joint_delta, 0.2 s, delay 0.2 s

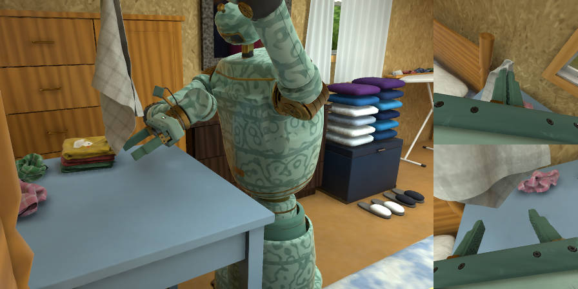R joints 86 -13 -77 94 54 -135 129, 562 134 964, 90 2 -44, 1 -100 -2, 77. L joints 154 16 -88 88 121 -146 139, 562 133 1323, 82 45 -34, 48 -88 -1, 2. Torso joints 191. Base. Camera 748 876 1204, -47 -83 -30, -87 50 -1

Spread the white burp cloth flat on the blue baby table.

R526513458519435538496497 L506489506469491497479498 B500500500
